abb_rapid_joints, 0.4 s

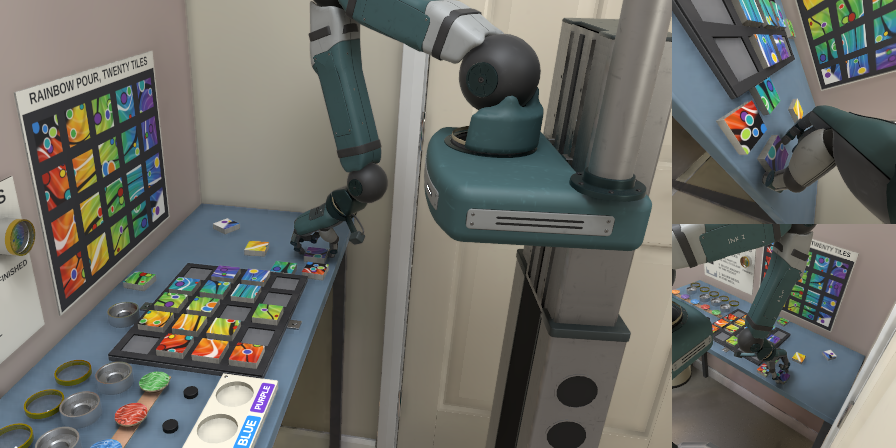R joints 35 64 137 -64 -38, 354 -221 18, -4 -43 -90, 99 -10 0, 32, tips 15 15 124, 15 79 125, 6 43 74. Torso joints 778. Base. Camera 227 899 593, 7 -91 -41, -100 -9 2
MoveAbsJ [35.5,63.7,136.7,-64.2,-38.2], vmax, fine, tool0;
g_MoveTo 31.6;
Set_thumb [15.0,14.7,124.1];
Set_index [14.9,79.1,125.1];
Set_middle [6.4,43.4,73.8];
Set_torso [777.7];
Set_base [0.0,0.0,0.0];

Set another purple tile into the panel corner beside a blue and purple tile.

g_MoveTo 24.3;
Set_thumb [15.0,19.6,124.1];
Set_index [14.9,74.1,125.1];
Set_middle [6.4,43.7,73.5];
Set_base [0.2,0.0,0.0];
